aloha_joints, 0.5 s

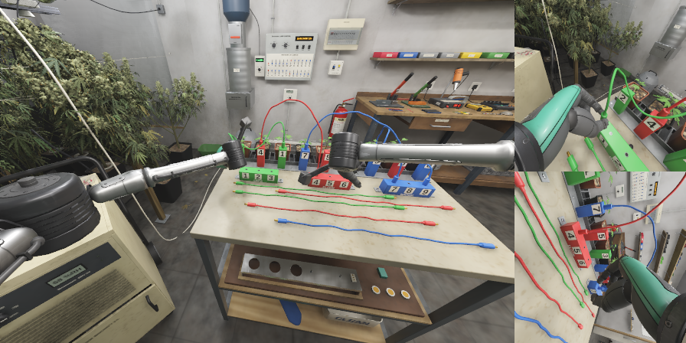R joints 119 49 -118 110 -134 89 -126, 552 -294 131, 0 -66 -75, 100 -5 4, 12, tips 15 28 125, 16 66 125, 6 44 74, -10 40 66, -22 39 60. L joints 87 23 -88 79 25 -74 143, 715 76 103, 63 -35 -70, -49 -87 0, 2, tips 16 -36 124, 15 -59 127, 7 -46 63, -10 -43 56, -22 -42 51. Torso joints 241. Base. Head 0 28. Camera 148 0 450, 81 0 -58, 0 -100 0
[1.527, 0.409, -1.534, 1.374, 0.445, -1.285, 2.496, 0.02, 0.016, -0.036, 0.124, 0.015, -0.059, 0.127, 0.007, -0.046, 0.063, -0.010, -0.043, 0.056, -0.022, -0.042, 0.051, 2.073, 0.847, -2.053, 1.925, -2.338, 1.556, -2.192, 0.12, 0.015, 0.028, 0.125, 0.016, 0.066, 0.125, 0.006, 0.044, 0.074, -0.010, 0.040, 0.066, -0.022, 0.039, 0.060, 0.241, 0.000, 0.000, 0.000, -0.001, 0.492]

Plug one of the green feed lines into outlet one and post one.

[1.530, 0.401, -1.544, 1.358, 0.447, -1.275, 2.500, 0.00, 0.016, -0.049, 0.119, 0.018, -0.043, 0.121, 0.007, -0.046, 0.063, -0.010, -0.043, 0.056, -0.022, -0.042, 0.051, 2.078, 0.850, -2.084, 1.937, -2.357, 1.559, -2.257, 0.12, 0.015, 0.028, 0.125, 0.016, 0.066, 0.125, 0.007, 0.043, 0.074, -0.010, 0.040, 0.066, -0.021, 0.039, 0.060, 0.242, 0.000, 0.000, 0.000, -0.001, 0.492]
